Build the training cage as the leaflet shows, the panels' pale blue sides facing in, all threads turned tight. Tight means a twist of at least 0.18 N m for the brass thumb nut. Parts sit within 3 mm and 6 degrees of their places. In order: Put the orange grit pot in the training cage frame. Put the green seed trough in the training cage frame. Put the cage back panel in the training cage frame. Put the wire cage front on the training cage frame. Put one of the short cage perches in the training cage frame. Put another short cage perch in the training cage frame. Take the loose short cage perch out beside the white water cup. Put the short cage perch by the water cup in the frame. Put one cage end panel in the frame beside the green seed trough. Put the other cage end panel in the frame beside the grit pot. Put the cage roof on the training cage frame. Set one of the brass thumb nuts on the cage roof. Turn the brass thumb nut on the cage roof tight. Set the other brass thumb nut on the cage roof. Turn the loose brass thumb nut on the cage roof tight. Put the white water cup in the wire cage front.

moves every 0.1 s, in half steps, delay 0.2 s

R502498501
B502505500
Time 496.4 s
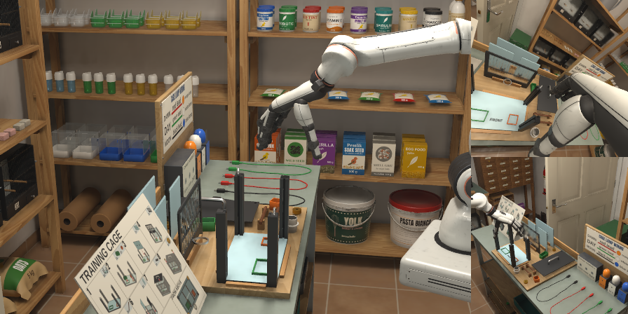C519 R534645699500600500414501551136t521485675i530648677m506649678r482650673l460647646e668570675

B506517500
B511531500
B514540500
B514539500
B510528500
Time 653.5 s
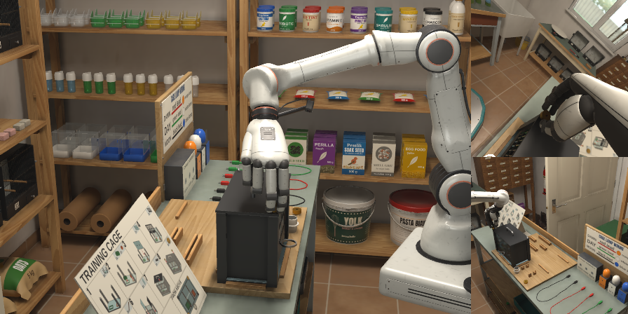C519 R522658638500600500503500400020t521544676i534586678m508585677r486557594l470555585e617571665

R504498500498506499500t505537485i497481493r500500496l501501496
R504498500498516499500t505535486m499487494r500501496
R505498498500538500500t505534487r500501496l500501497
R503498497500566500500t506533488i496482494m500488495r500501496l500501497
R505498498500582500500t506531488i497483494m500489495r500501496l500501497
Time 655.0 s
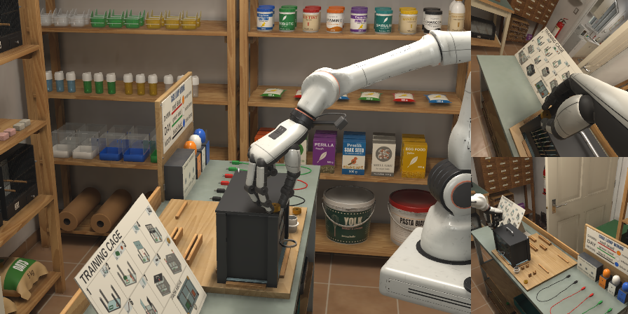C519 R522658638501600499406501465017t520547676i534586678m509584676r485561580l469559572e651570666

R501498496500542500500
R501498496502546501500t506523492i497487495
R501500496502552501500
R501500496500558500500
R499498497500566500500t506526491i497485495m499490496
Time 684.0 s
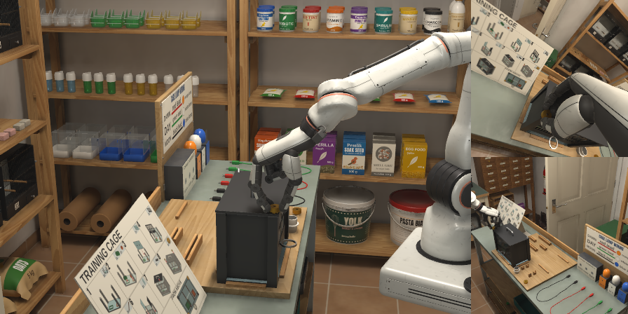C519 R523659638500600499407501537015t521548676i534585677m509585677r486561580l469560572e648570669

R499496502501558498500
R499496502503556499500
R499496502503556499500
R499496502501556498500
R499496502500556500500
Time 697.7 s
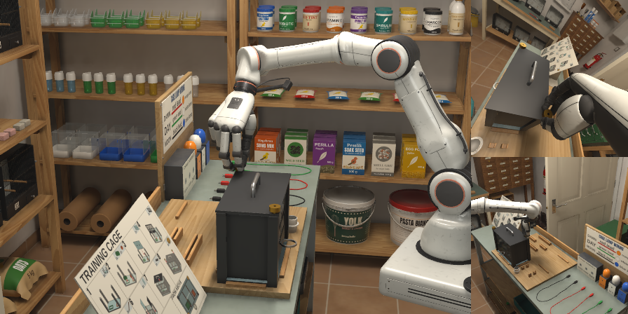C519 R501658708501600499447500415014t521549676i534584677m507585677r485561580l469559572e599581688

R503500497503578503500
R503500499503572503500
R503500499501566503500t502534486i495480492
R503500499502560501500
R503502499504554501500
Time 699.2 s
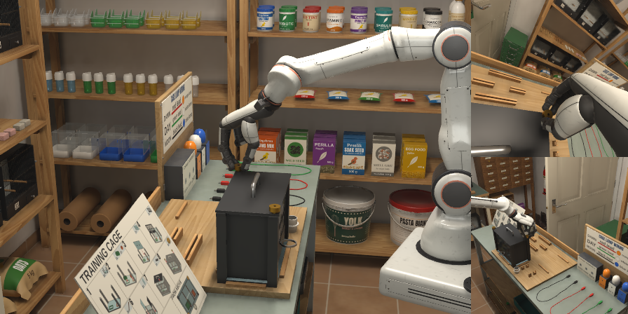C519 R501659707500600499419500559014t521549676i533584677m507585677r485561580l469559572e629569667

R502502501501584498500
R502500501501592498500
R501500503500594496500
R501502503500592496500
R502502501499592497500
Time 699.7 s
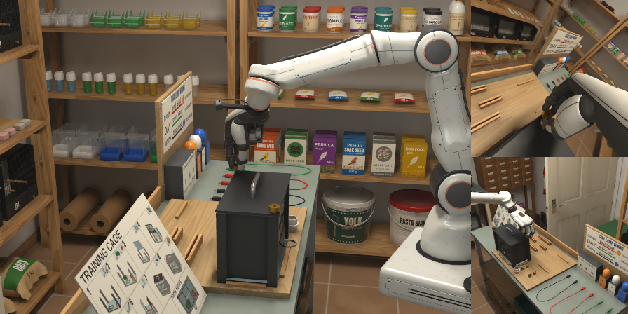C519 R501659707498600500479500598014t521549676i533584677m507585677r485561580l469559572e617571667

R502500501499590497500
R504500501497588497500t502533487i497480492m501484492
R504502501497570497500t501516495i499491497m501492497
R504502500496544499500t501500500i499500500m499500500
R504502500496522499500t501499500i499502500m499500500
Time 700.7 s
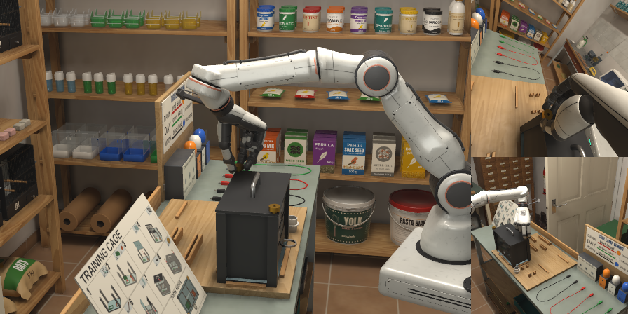C519 R500659708500600500570500571021t521545676i533588678m507588677r485561580l469559572e584587670

R504494500500478500500m501502500r500498505l501498504
R504488501500442500500t501500500i501500500r500497508l501498506
R506484500499416502500i500499500m501500500r500497505l501499506
R506488500499408502500r500498505l501499505
R504494500501408503500r500500503
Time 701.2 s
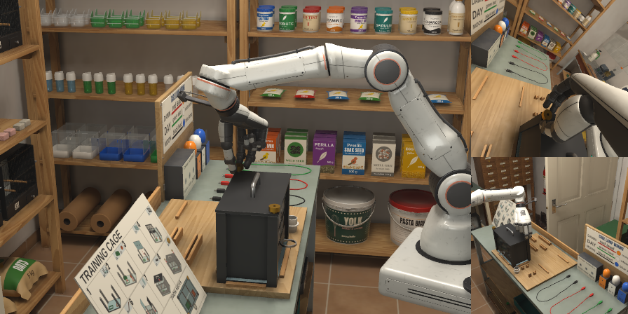C519 R500658708501600499546500589030t521541676i534592678m508592677r486558589l469556580e589583668

R503496499501406503500r500500503l501500501
R505496498499406502500
R506496500499410504500
R504496500499414504500
R504496501500424504500
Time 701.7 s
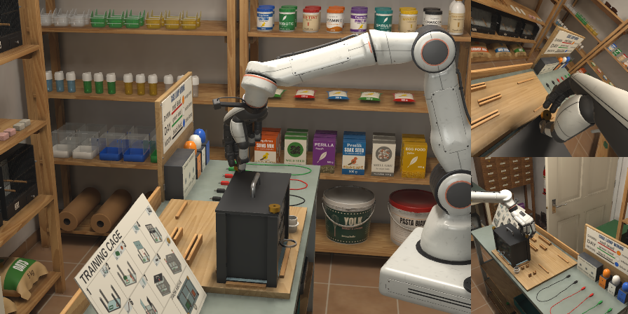C519 R501658707502600499461502592029t521541676i533592678m509592677r486557594l470556584e615572667

R504496501500436504500
R504496501499444504500
R503496503499450504500
R503496503499454504500
R503496503499456504500
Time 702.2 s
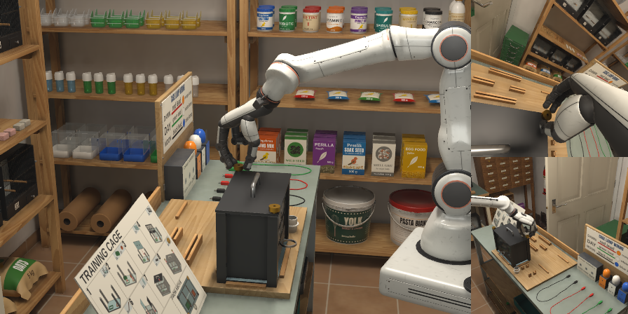C519 R501657707502600500413502550029t521541676i533592678m509592677r486557594l470556584e628569667

R503496503497456501500
R501498503497456501500
R502498501499454502500
R502496501499452502500
R502496501497448501500
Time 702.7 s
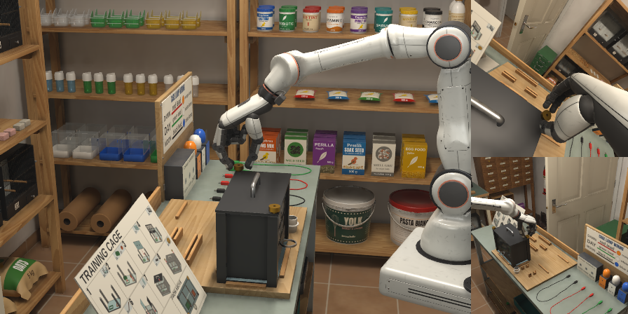C519 R501657708501600500400501509029t521541676i533592678m509592677r486557594l470556584e627570669

R501498503497444501500
R501500503497436501500
R501498503498428499500
R501498503498422499500
R501498503496418499500
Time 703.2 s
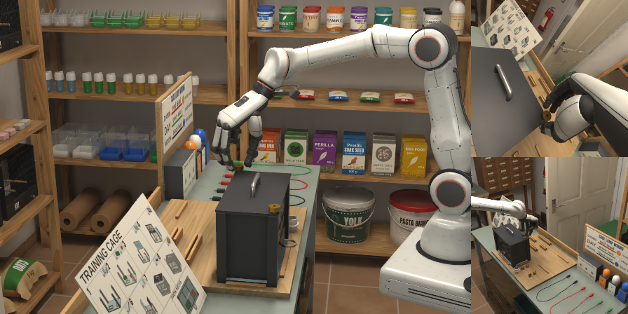C519 R501657708500600501411500455029t521541676i533592678m509592677r486557594l470556584e618572675

R501500503496414499500
R501502503497414497500
R502502501499416497500t500504500i500496500m500496500
R500502500499422497500
R500502500497450497500i500496500m500496500
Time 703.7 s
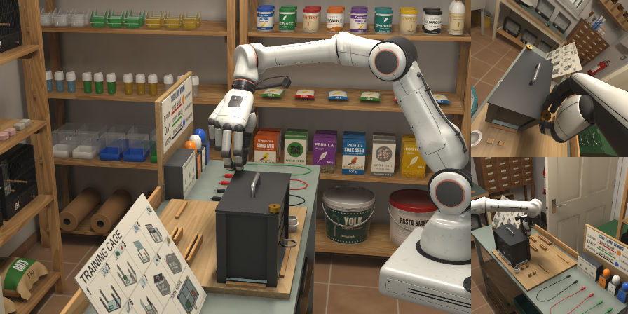C519 R501657708499600500470500405029t521541676i533592678m509591677r486557594l470556584e598582688

R501502498498482495500t500503500i500496500m500496500
Rt500498500i500501500m500496500
Rt501509498i499496499m500497499r500500499l500500499
R504498501500500500500t502522493i499491497m499493496r500500496l500500496
Rl501500496
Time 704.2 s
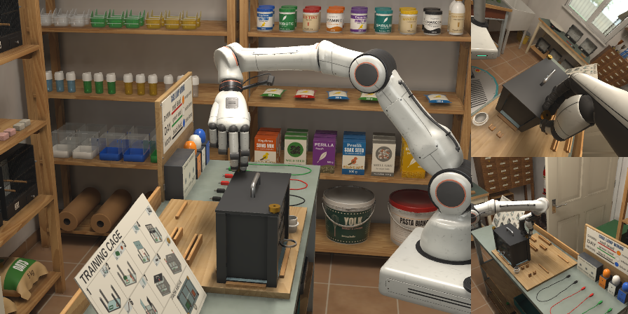C519 R501658708500600499500499400021t521544676i533588678m509585678r486557594l470556584e586590692

R503498499500504500500t502522493i499491497m500492496r500500496l501501496
R503496499500512500500t503524491i498489496m500490495r500500496l501501496
R503496499500528500500t504528490i497487496m500488495r500501496
R503496499500554500500t504532488i497485495m499486494r500501496l500501497
R503496497499574502500t504535486i497483494m499484493r500501496l500501497
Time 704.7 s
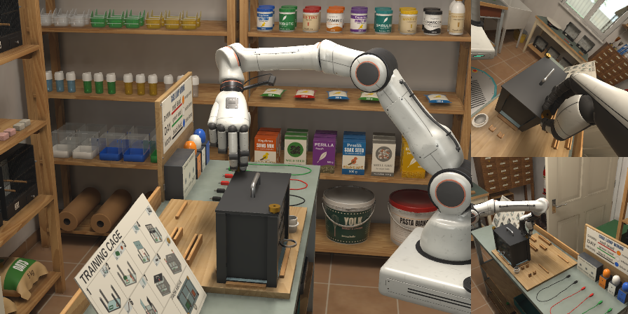C519 R501658708501600500493500400016t521548675i534585677m509585677r486557587l470557578e587590692

R505496498501582503500m499485493r500501496l500501497
R503496497501584503500t504534486i497484494r500501496l500501497
R503496497500582504500t504533487i497485494m500486494r500501497
R503496497502580505500t504532487m500487494r499502498
R501496496503576503500t504531488i497486495l500501499
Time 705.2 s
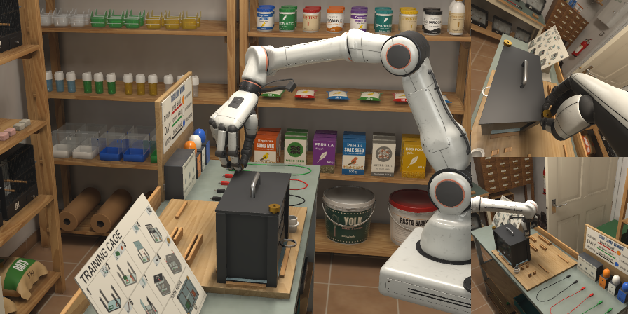C519 R501658708502600499430501429015t522548675i534585677m508584676r486559581l469559573e604578685

R501496496503570503500t503530488m500487494r499502499
R501496496501564503500
R503496499501558503500t503529489i497486495m500488495
R503496499504552501500
R503496499504548501500
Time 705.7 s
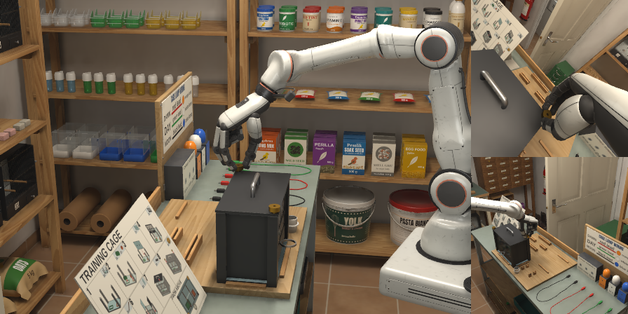C519 R501658708501600498401501487015t521548675i534585677m508585677r485561579l468560572e621571673

R501498498502544501500t503528489
R503496499502542501500
R503498499502542501500
R503498499502542501500
R503498499503544499500
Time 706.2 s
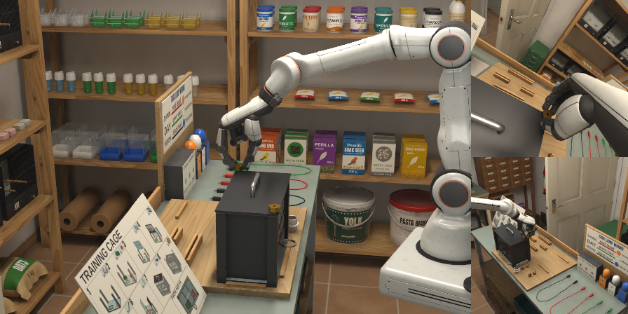C519 R501658708500600499405501531015t521549675i533585677m508585677r485561579l468560572e628569668

R503498499501546498500
R500498500501552498500
R500498500501560498500
R502498501503572499500
R502498501501584498500
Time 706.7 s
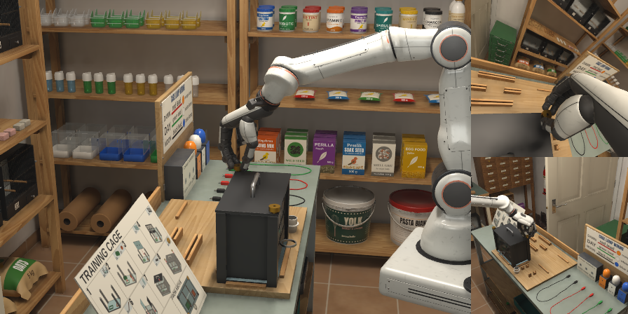C519 R501658708500600498428501570015t522548675i533585677m508585677r485561579l468560572e627569667

R500496500501590498500
R500496500501594496500
R499496502501592496500
R501498503499590497500
R502496501499588497500
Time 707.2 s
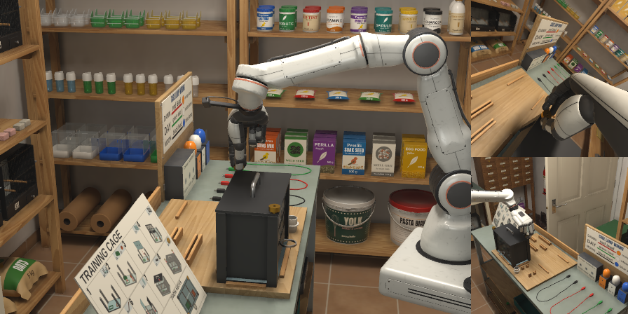C519 R501658707499600500502500600015t522548675i533586677m508585677r485561579l468560572e610573667

R502498501499586497500t502523492i498488496m500490496
R502498501499564497500t501509497i499496498m500496498
R504498501499536497500t500499500i500501500m500501500
R504498501498516499500t500499500
Rt500499500i500501500m500502500
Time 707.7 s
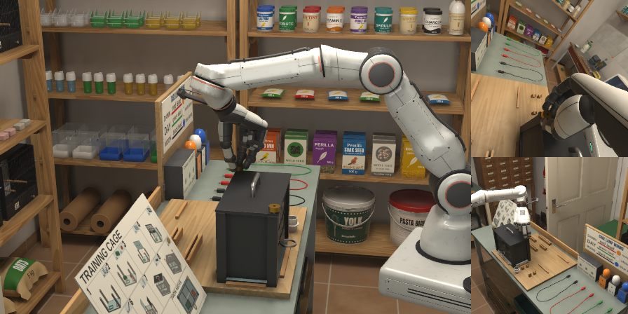C519 R500658708500600500567500574017t522548676i534586677m508586677r485561579l468560572e586585669

Rt500499500i500502500m500502500
Rt500498500i500503500m500503500
Rt500498500i499503500
Rt500498500i500501500r500500501l500500501
R504498500t500498500m500501500r500499502l500499502
Ri500501500m501502500r501497509l500498504
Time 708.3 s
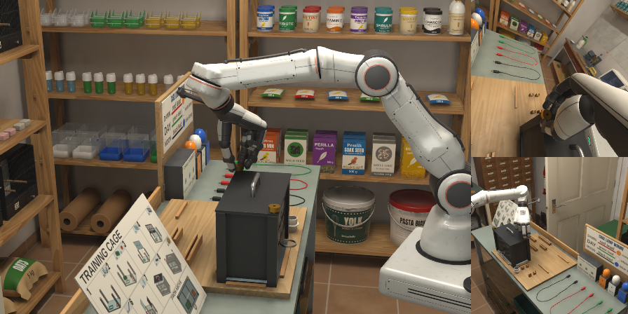C519 R501658708500600500570500571025t521544676i533591678m508590677r485561579l468560572e584587670

Rt500498501r501498506l501497508
Rm501501501r500499504l501498505
Rr500498505l502497505
Rl502498504
R504496501500484500500r500499504
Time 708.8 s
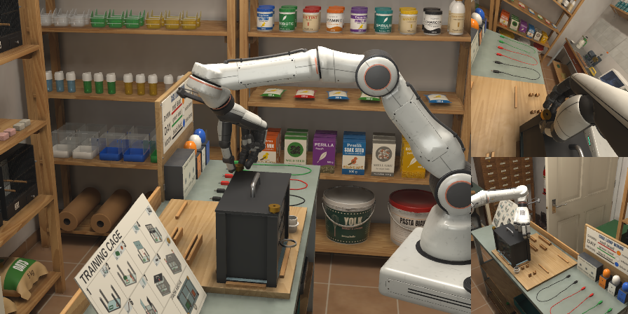C519 R501658708500600500570500571029t521541677i533592678m509592678r486558587l469556580e584587670

R504494501500450500500r500500502l500501502
R504494500500424500500r500501502
R505494498499412502500
R503494499499406502500
R504494500501406503500
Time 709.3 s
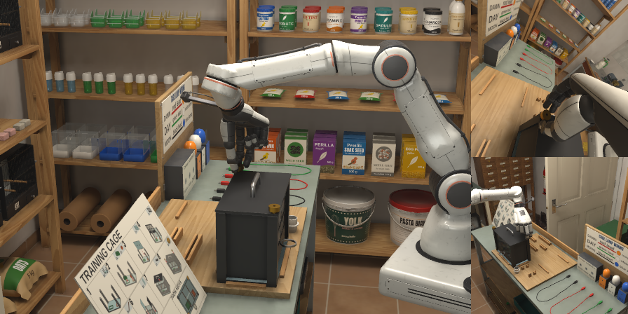C519 R501658708501600499536500593030t521541677i533592678m509592678r486557593l470555584e593581668

R504496500500408504500
R506496500499410504500
R506496502499414504500
R504496501500422504500
R504496501500432504500
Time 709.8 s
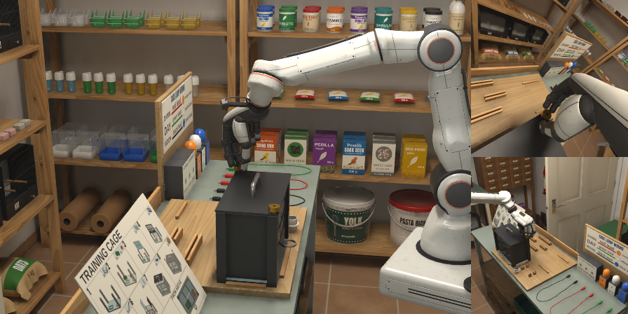C519 R501658707502600499451502587030t521541677i533592678m509592678r486557593l470556584e619571667

R504496501499442504500
R503496503499448504500
R503498503499452504500
R503498503499456502500
R503498503499458502500
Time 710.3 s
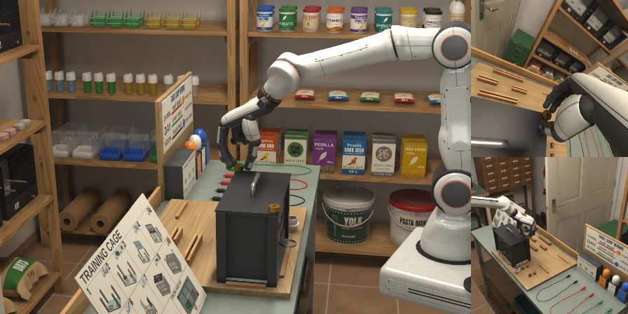C519 R501657707501600500410501544030t521541677i533592678m509592678r486557593l470556584e629569667

R501498503499456502500
R502498501497454501500
R502498501497452501500
R501498503497450501500
R501498503497444501500
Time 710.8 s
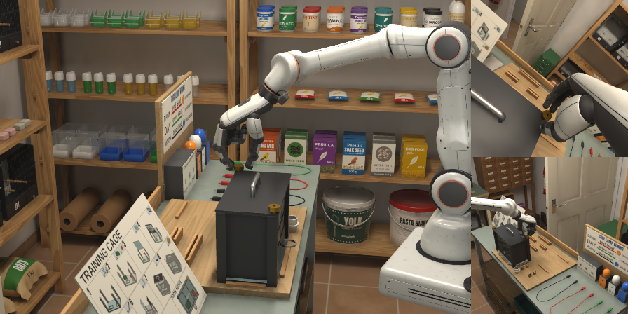C519 R501657707501600500400501503030t521541677i533592678m509592678r486557593l470556584e627570669

R501498503497438501500
R501500503498432499500
R501500503498426499500
R504500501498418499500
R503500503497416497500
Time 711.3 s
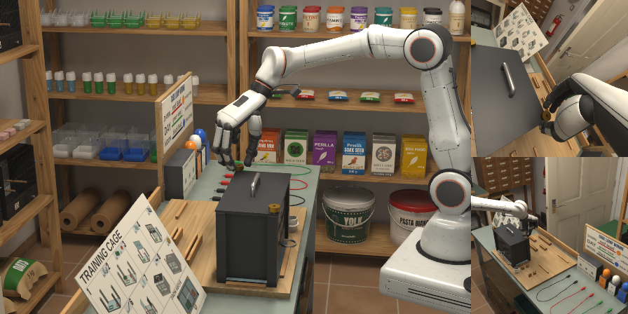C519 R501657708500600501415500447030t521541677i533592678m509592678r486557593l470556584e616572677

R501502503497414497500
R499504502497416497500t500506500i500496501m500494500
R500504500499418497500i500492501
R501502498500438496500t500505500i500495500m500494500
R503500499498472495500t501507498i500497498m499497498
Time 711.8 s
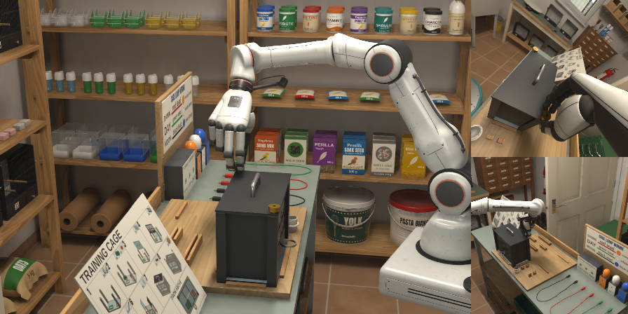C519 R501657708498600500480500402024t521544677i533590678m509588678r486557593l470556584e595584689

Rt502521493i499491496m499491496r499501497l501500497
R504500500499500497500t503533488i498486495m499486494r500500496l501501496
R503498499t503533487i497485495m499485493r500500496
R503498497501506498500t504533487r500500496l501501496
R503498497500514500500t504532487m500486493r500500496
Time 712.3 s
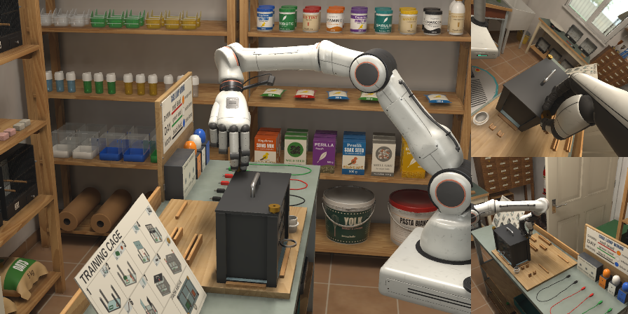C519 R501658708500600499500499400016t521548676i534585677m508585677r486557590l470556581e587590692

R503498497500534500500t503531488r500501496l500501497
R503498497500558500500t503530489i498487496m500487494r500501496l500501497
R503498497500576500500
R505498498499582502500t503528490i498488496m500488495r499501496l500501497
R503498497501584503500t503527490i498489496m500489495l500501497
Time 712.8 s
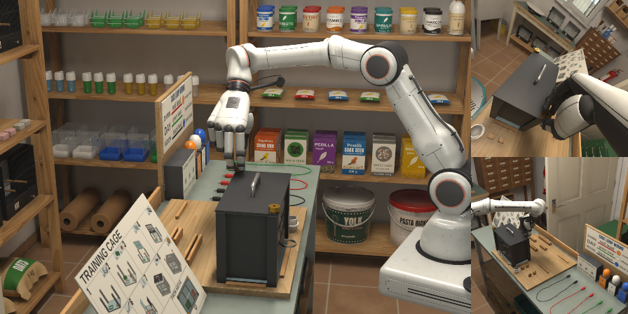C519 R501658708501600500468500405016t521548676i533585677m508584677r486558584l470558576e593585690

R504498495501584503500t502525491i498490496r499501497
R504498495500580504500m500489495r500502498l500501499
R504498495502576505500t502524492i498491497
R503498497503570503500t503526491i498490497r500502499
R503498497502564501500
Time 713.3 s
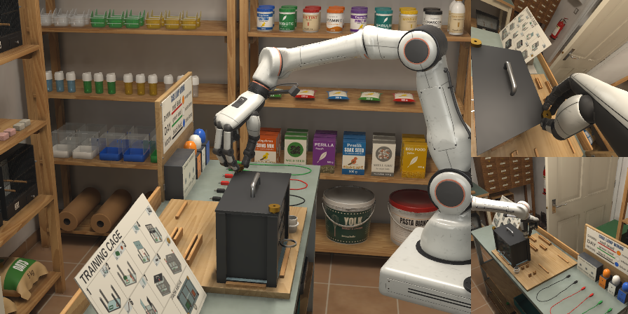C519 R501658708501600499411500454016t521548676i534585677m509585677r486560580l469560572e613573679

R501498496502556501500
R503498497502550501500
R503498497501548503500
R501498496502544501500
R501498496502542501500
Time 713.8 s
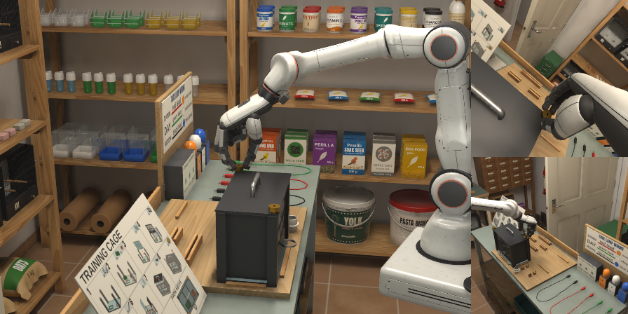C519 R501658708501600499400501508016t521548676i534585677m509586677r486561579l469560572e625570670

R501500498502542501500
R503498499502544501500
R501498498501544498500
R501500498501548498500
R501500498501554498500
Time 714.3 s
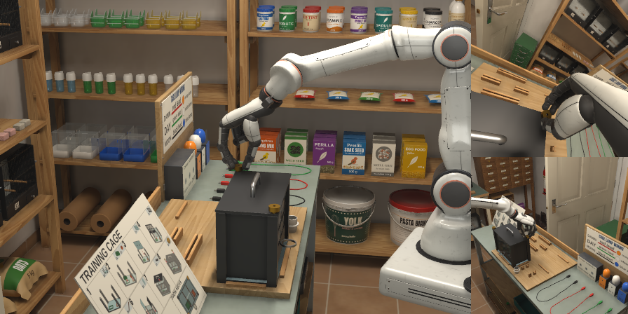C519 R501658708500600499412501547016t521548676i534586678m509586677r486561579l469560572e629569667

R501498498503564499500
R501498498503576499500
R500498500501586498500
R500498500501590498500t503525491i497488496m499487494
R500498500501594498500
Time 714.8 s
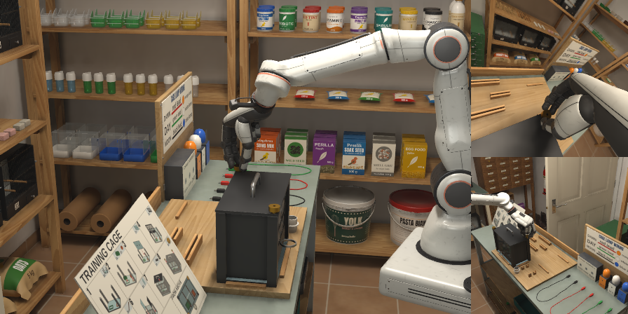C519 R501658708500600499454501589016t521549676i534586678m509586677r486561579l469560572e623570667

R500498500501592498500
R502498501501590498500
R502498501499590497500
R504498501499582497500t502518494i498491497m500491496
R504500501499558497500t500505498i500497499m500497499
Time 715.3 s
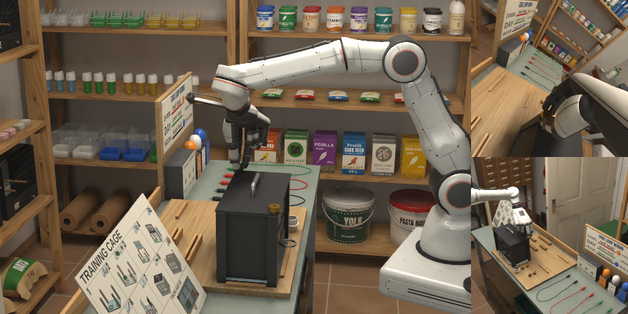C519 R501658708499600500538501592016t522548676i533586678m509585677r486561579l469560572e599578667

R504498501499534497500t500499500i500501500m500501500
R504498500t500499500i500501500m500502500
Rt500499500i499502500m500502500
R504498500500500500500t500499500i500502500m500502500
Rt500497500i500503500m500503500
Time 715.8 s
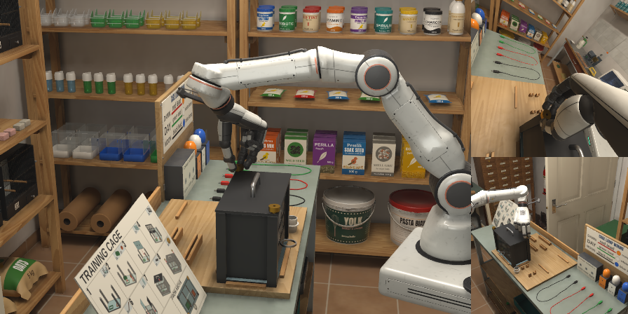C519 R501658708500600500570500572021t522546676i534588678m509587677r486561579l469560572e584587670

Ri500503500
R502498501500492500500i500502500r500500501l500500501
R502496501500462500500t500499500i499500500m500501500r500499502l500500504
R504494501500430500500t500499500i500499500m500501500r500497509l501497507
R506492500499414502500i500499500r500498506l502495506
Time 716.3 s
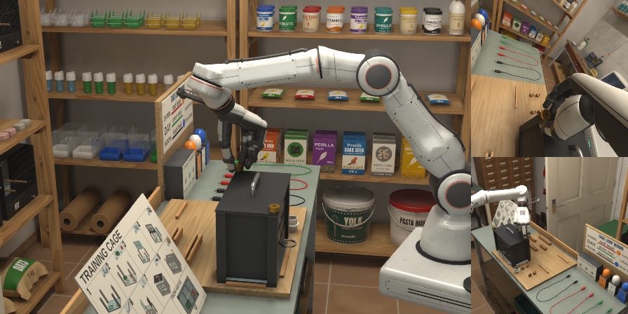C519 R501658708501600500565500576027t522543676i534592678m509590677r486561580l468560573e585586670

R504494500499408502500t500499500i500501500r500496506l501497506
R503494499499408502500i500501500r500498505l501498504
R504496500500408504500l501500503
R506496500500408504500r500500503l501500502
R506496500499410504500m500501500r500501502
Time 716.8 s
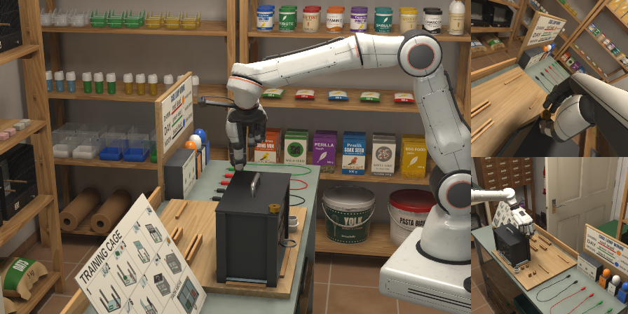C519 R501658707502600499488501599029t522542676i533592678m509591677r486556590l470555583e607574667

R504496501499418504500r500501502
R504496501500430504500
R504496501500440504500
R503496503499446504500
R503496503499452504500
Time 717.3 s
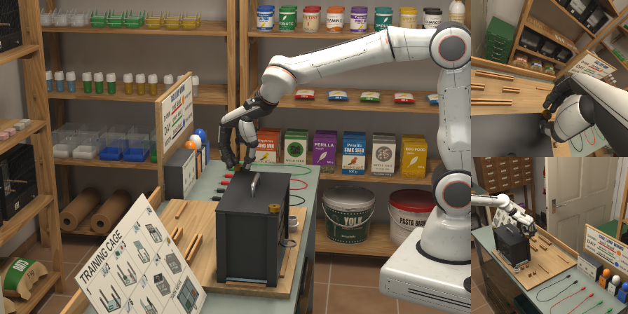C519 R501658707502600500423502563029t522542676i534592678m509592678r486557593l470555584e627570667

R503498503499456504500
R503498503499456502500
R501498503499458502500
R501498503497456501500
R501498503497452501500
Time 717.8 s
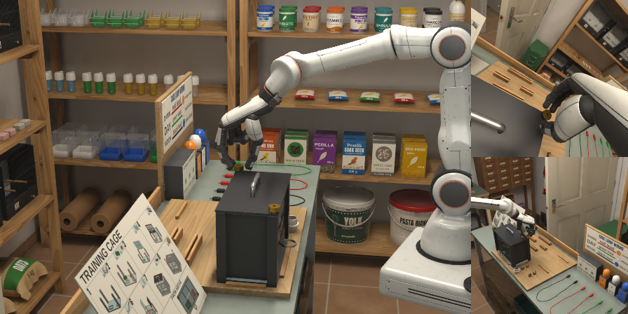C519 R501657707501600501403501523029t522542676i534592678m509592678r486557593l470555584e628569668

R501498503497450501500
R502498501497446501500
R502498501497440501500
R501498503497434501500
R501498503498426499500
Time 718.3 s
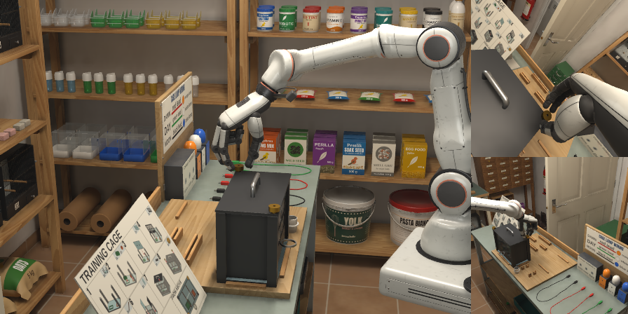C519 R501657707500600500403500475029t522542676i534592678m509592678r486557593l470555584e622571672

R501500503498420499500
R501500503496416499500
R501502503497414497500
R501502503499416497500t500502500i500496500m500497500
R502502501499416497500t500504500i500495500m500496500
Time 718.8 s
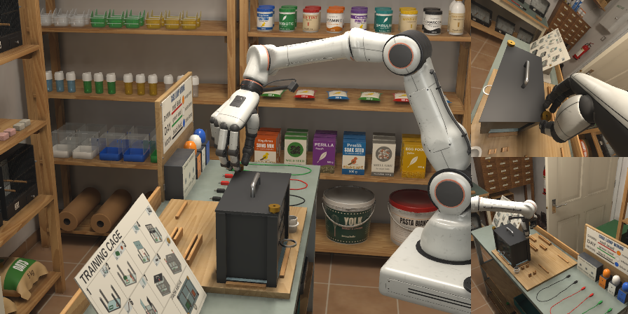C519 R501657708499600500446500416029t522542676i534592678m509592678r486557593l470555584e605577684

R502502501497430497500i500495500m500496500
R500502500498462495500t500499500i500495500m500496500
R501500498500488496500m500496500
Rt500501500i500499500m500501500
Rt501513497i499494498m500496498r500501498l500501498
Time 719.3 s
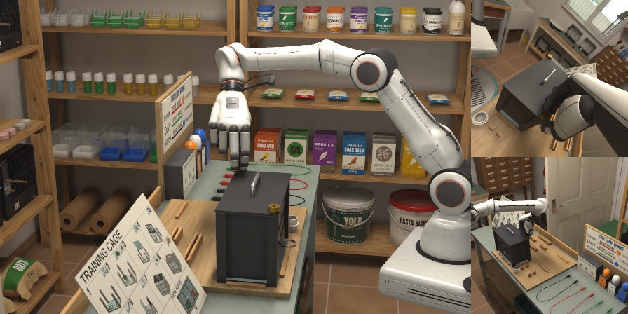C519 R501658708499600500500500400022t522543676i534586678m509587678r486557593l470555584e587590692

R504500501498504499500t501519495i498492497m500493497r500500496l501500496
R504498501500512500500i498491497r500500496l501501496
R503498499500526500500t502521493i498490496m499492496r500500496l501501496
R503498499500550500500t503524492i498488495m499490495r500500496l501501496
R504498500500572500500t504528490i498486495m499488495r499501496
